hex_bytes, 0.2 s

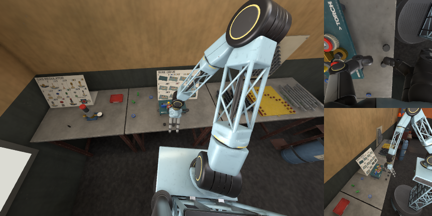R 99 835 460, -3 100 3, -5 3 -100, 25, tips 0 -25 158, 30 118 163, 0 23 161, -30 125 156. Base. Camera 1770, 0 83 56, 100 0 0

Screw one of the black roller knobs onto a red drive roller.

84391A8C57D4833734D568008008008007F280B800800800800800800800800800
